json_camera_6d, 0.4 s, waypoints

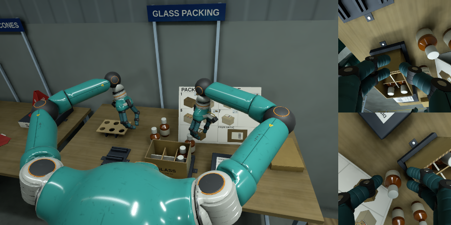R 143 93 1003, 3 82 58, -77 38 -51, 36, tips 0 -27 145, 12 26 146, -12 26 147. L -168 58 1066, 35 87 35, 58 -49 65, 13, tips 0 15 145, 12 -14 147, -12 -14 147. Base. Camera 1681, -6 -82 -57
{"right": {"position": [0.143, 0.093, 1.003], "rotation": [0.635, 0.431, -0.642, -0.772, 0.383, -0.507], "gripper": 0.036, "thumb": [0.000, -0.027, 0.145], "index": [0.012, 0.026, 0.146], "middle": [-0.012, 0.026, 0.147]}, "left": {"position": [-0.168, 0.058, 1.066], "rotation": [-0.739, 0.028, 0.673, 0.576, -0.492, 0.653], "gripper": 0.013, "thumb": [0.000, 0.015, 0.145], "index": [0.012, -0.014, 0.147], "middle": [-0.012, -0.014, 0.147]}, "base": [0.000, 0.000, 0.000]}

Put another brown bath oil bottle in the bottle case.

{"right": {"position": [0.145, 0.093, 1.003], "rotation": [0.635, 0.432, -0.641, -0.772, 0.382, -0.508], "gripper": 0.037, "thumb": [0.000, -0.027, 0.145], "index": [0.012, 0.026, 0.146], "middle": [-0.012, 0.027, 0.147]}, "left": {"position": [-0.167, 0.058, 1.066], "rotation": [-0.740, 0.027, 0.672, 0.576, -0.491, 0.654], "gripper": 0.013, "thumb": [0.000, 0.016, 0.145], "index": [0.012, -0.015, 0.147], "middle": [-0.012, -0.014, 0.147]}, "base": [-0.006, -0.059, 0.144]}
